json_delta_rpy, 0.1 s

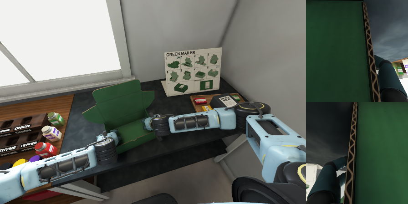R 506 -99 37, 66 9 -75, -18 98 -4, 3, tips 18 -8 128, 19 11 127, -19 10 129, -19 -9 129. L 463 125 43, 67 14 -73, -18 98 3, 26, tips 19 15 131, 19 -27 132, -19 -18 131, -19 15 131. Base. Head -15 47. Camera 127 -21 612, 66 -18 -73, -26 -97 0

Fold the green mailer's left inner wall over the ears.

{"right": {"grip": 0.00}, "left": {"grip": 0.15, "thumb": {"thumb_x": 0.0, "thumb_y": -2.4, "thumb_z": -1.8}, "index": {"index_x": 0.0, "index_y": 6.5, "index_z": -1.8}, "middle": {"middle_x": 0.0, "middle_y": 7.4, "middle_z": -2.5}, "ring": {"ring_x": 0.0, "ring_y": -5.2, "ring_z": -2.3}}}
